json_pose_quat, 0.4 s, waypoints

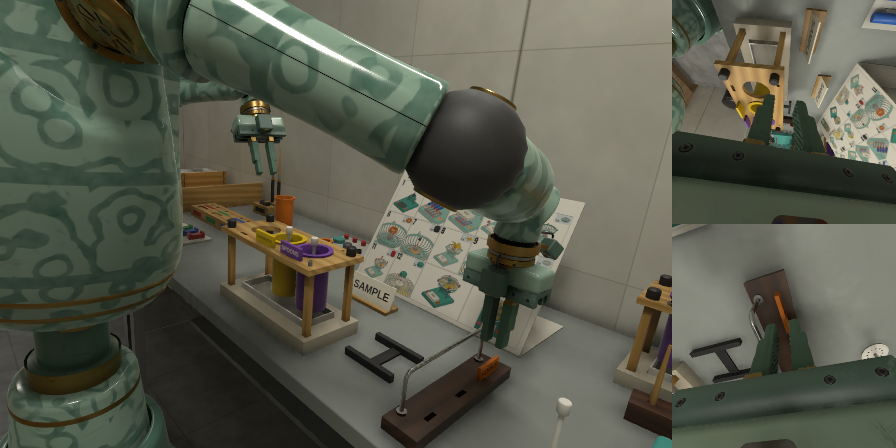R 470 -426 86, -1 0 -100, -4 -100 0, 14. L 419 132 255, -8 -49 -86, 99 -17 0, 23. Base. Camera -97 -669 395, 66 71 -26, 74 -66 7
{"right": {"position": [0.470, -0.426, 0.086], "rotation": [0.002, -1.000, 0.022, 0.004], "gripper": 0.014}, "left": {"position": [0.419, 0.132, 0.255], "rotation": [0.168, 0.739, 0.622, -0.199], "gripper": 0.023}, "base": [0.000, 0.000, 0.000]}

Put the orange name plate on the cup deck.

{"right": {"position": [0.470, -0.424, 0.035], "rotation": [0.001, -1.000, -0.005, 0.000]}}
